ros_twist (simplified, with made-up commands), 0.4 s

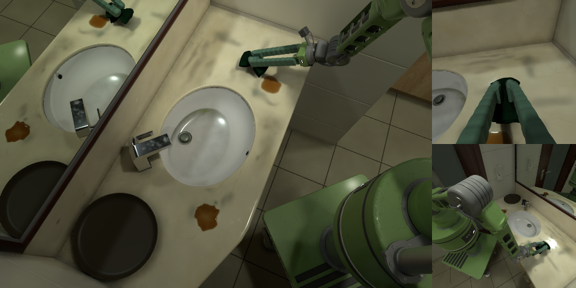R 801 108 872, 60 58 -56, 70 -71 1, 10. Camera 142 559 1824, 36 -17 -92, -37 -93 3

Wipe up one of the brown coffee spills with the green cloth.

twist: {linear: {x: -0.175, y: -0.067, z: -0.043}, angular: {x: -0.04, y: 0.04, z: 0.01}}
gripper: {position: 0.006}
